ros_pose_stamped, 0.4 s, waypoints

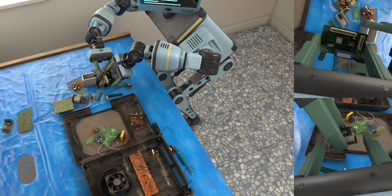R 639 242 164, 0 93 -37, 95 12 29, 66. L 631 278 159, 53 -30 -79, 2 -93 36, 72. Camera 898 1288 1188, -27 -60 -75, -92 40 1
right_pose: {position: {x: 0.6387, y: 0.2421, z: 0.1644}, orientation: {x: -0.485, y: -0.670, z: -0.454, w: 0.332}}
right_gripper: {position: 0.0661}
left_pose: {position: {x: 0.6312, y: 0.2783, z: 0.1591}, orientation: {x: 0.946, y: 0.057, z: 0.270, w: 0.173}}
left_gripper: {position: 0.0718}

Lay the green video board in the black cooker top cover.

right_pose: {position: {x: 0.6241, y: 0.1607, z: 0.1923}, orientation: {x: -0.485, y: -0.670, z: -0.455, w: 0.331}}
left_pose: {position: {x: 0.6342, y: 0.2873, z: 0.1515}, orientation: {x: 0.952, y: 0.053, z: 0.257, w: 0.157}}
left_gripper: {position: 0.0618}
